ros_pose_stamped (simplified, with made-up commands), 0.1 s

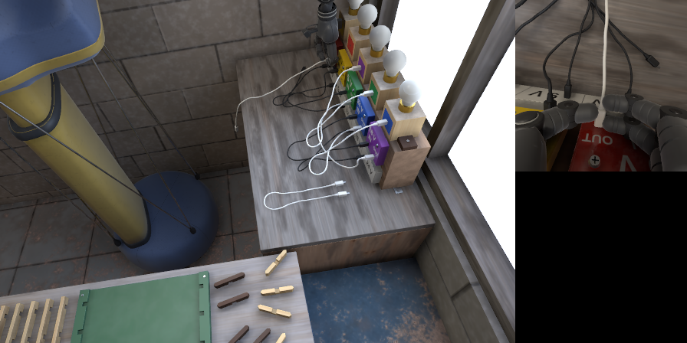R 846 -125 882, 7 -2 -100, 16 99 -1, 4, tips 0 -15 159, 15 11 158, -15 13 160. Camera 296 -1047 1683, 14 57 -81, 93 -36 -10
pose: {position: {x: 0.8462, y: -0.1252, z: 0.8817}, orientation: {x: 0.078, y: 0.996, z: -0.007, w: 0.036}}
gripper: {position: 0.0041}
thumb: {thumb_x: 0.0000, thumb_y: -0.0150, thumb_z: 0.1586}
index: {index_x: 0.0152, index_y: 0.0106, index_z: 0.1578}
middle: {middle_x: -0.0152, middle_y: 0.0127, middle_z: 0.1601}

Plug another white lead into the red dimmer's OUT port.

pose: {position: {x: 0.8549, y: -0.1284, z: 0.8820}, orientation: {x: 0.078, y: 0.997, z: -0.003, w: 0.019}}
gripper: {position: 0.0000}
thumb: {thumb_x: 0.0000, thumb_y: 0.0023, thumb_z: 0.1473}
index: {index_x: 0.0152, index_y: -0.0019, index_z: 0.1515}
middle: {middle_x: -0.0152, middle_y: -0.0027, middle_z: 0.1512}
